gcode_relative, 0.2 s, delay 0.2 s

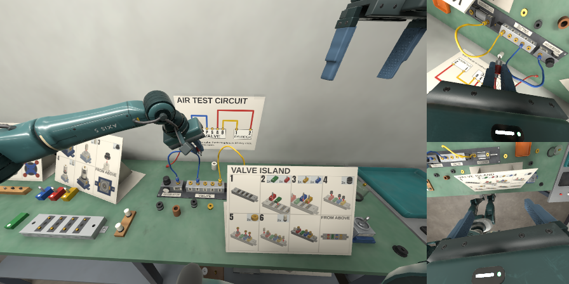R 366 -311 1400, 0 0 -100, 0 -100 0, 110. L 520 -9 1143, 35 -38 -86, 6 92 -39, 14. Base. Camera 117 -11 1437, 83 -11 -55, -13 -99 0

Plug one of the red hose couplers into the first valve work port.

T2 G91 G1 X-17.1 Y-1.7 Z-33.1 A-0.7 B-3.9 C-5.6 S0.0
